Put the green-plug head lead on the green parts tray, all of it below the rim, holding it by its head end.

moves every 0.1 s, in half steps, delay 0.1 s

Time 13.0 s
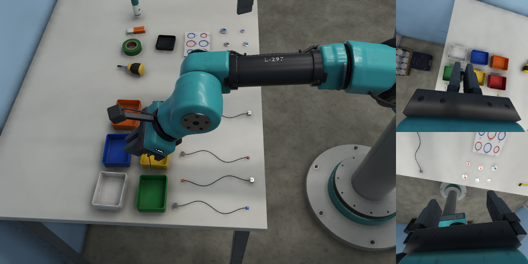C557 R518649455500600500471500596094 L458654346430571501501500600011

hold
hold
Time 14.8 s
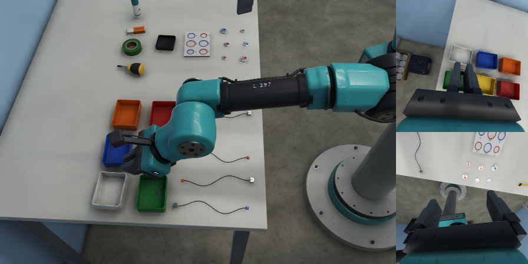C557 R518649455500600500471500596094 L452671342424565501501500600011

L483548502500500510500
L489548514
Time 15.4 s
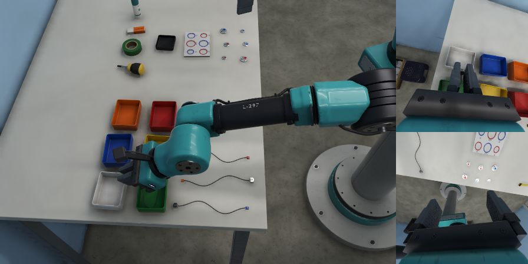C557 R518649455500600500471500596094 L447687347420560501501500600011

L499542534500500497500
L512534521498500489500
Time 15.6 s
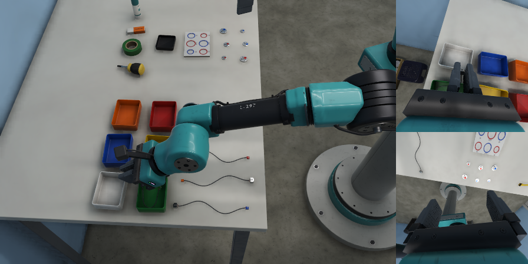C557 R518649455500600500471500596094 L447691350420560501501500600011

L524528501500500480500
L537516478500500473500
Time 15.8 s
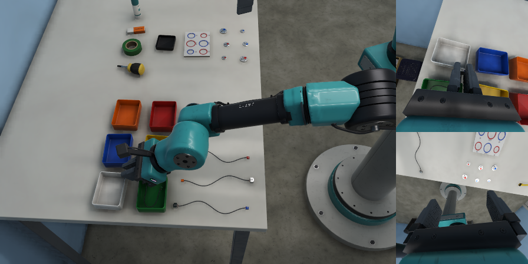C557 R518649455500600500471500596094 L448694351423564501501500600011

L544512465500500467500
L542512464498500469500
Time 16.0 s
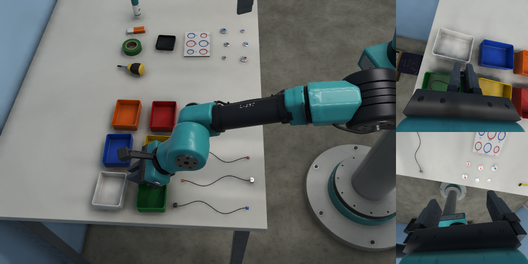C557 R518649455500600500471500596094 L453696348430572501501500600011

L536520472499500474500
L520528483501500486500
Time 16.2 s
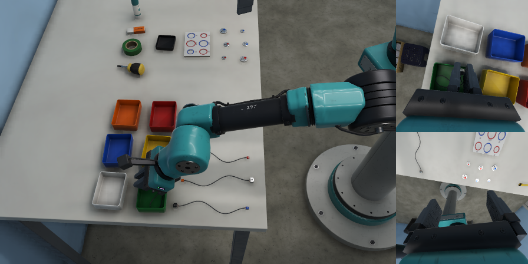C557 R518649455500600500471500596094 L457698345439579501501500600011

L509532492500500493500
L501528498
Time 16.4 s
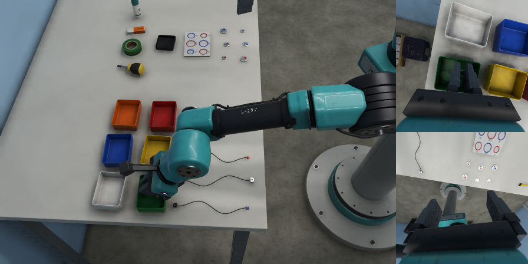C557 R518649455500600500471500596094 L459701343442582501501500600011

L500518500
hold
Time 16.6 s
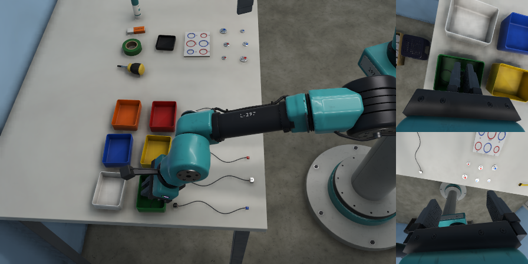C557 R518649455500600500471500596094 L459704343443582501501500600011

hold
L500500500
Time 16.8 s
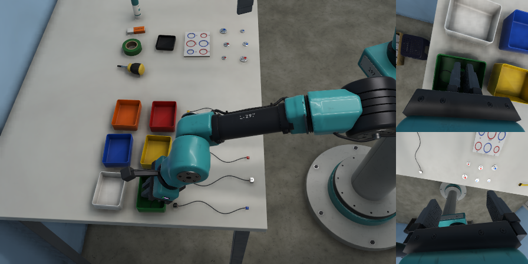C557 R518649455500600500471500596094 L459704343443582501501500600011

hold
L500500500500500500513
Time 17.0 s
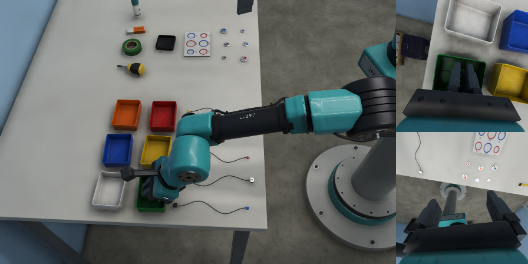C557 R518649455500600500471500596094 L459704343443582501501500600011

hold
hold
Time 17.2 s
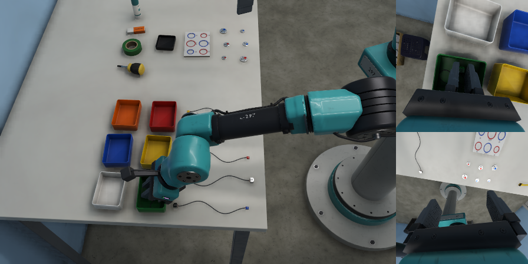C557 R518649455500600500471500596094 L459704343443582501501500600024

hold
L500498500
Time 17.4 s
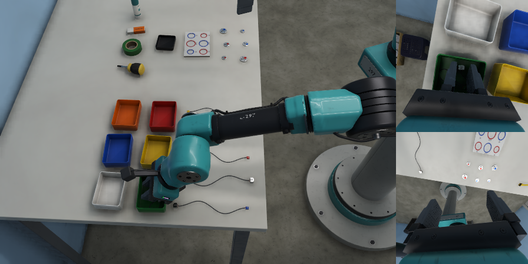C557 R518649455500600500471500596094 L459704343443582501501500600024

L500488500
L503472500
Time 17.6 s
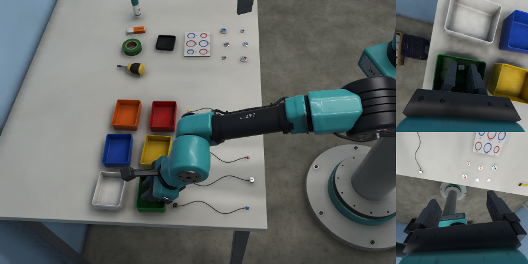C557 R518649455500600500471500596094 L459703343443582501501500600024

L506448499
L510432497500500497500
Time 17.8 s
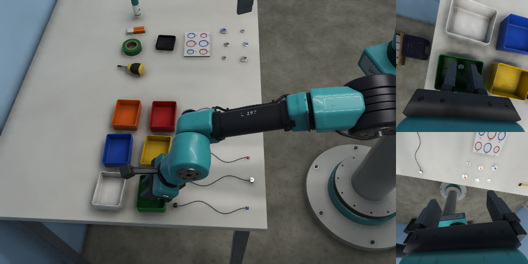C557 R518649455500600500471500596094 L460696343443582501501500600024

L518422496500500493500
L525422496500500490500
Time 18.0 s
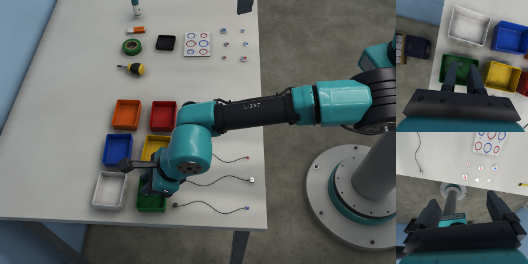C557 R518649455500600500471500596094 L461690343445583501501500600024

L525436496500500490500
L517458498499500492500
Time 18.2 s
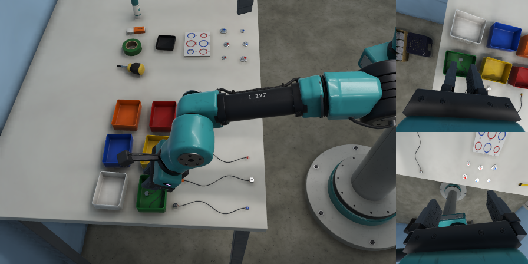C557 R518649455500600500471500596094 L464682342448585501501500600024

L507482498
L503494500
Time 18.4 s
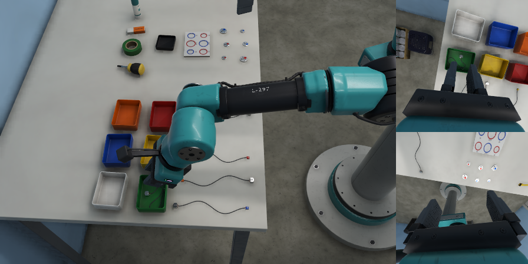C557 R518649455500600500471500596094 L465680342449586500501500600024

hold
hold
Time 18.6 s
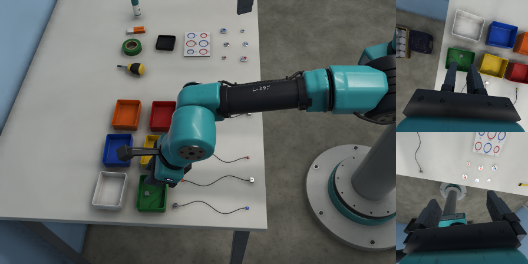C557 R518649455500600500471500596094 L465680342449586500501500600024

hold
hold
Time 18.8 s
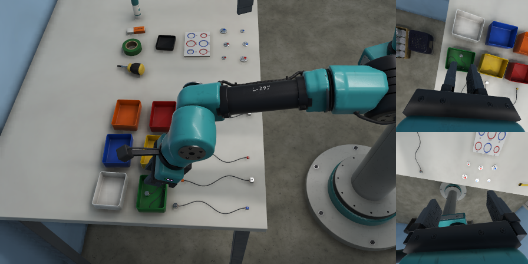C557 R518649455500600500471500596094 L465680342449586500501500600024

hold
hold
